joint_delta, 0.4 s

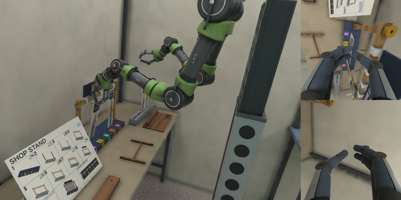R joints 31 5 117 12 -89 -47, 602 -406 489, 94 15 -31, 25 33 91, 13, tips 0 -16 146, 12 15 147, -12 15 147. L joints -16 10 95 -19 -56 -157, 622 106 326, 20 3 -98, 98 5 20, 0, tips 0 9 145, 12 -5 146, -12 -7 146. Torso joints 823. Base. Camera 0 1076 794, 30 -88 -36, -93 -36 10

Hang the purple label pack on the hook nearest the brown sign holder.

R500501499500500500501t500500500i500500500m500500500 L498494508499497502500t500493497i500507497m500506498 B500500500
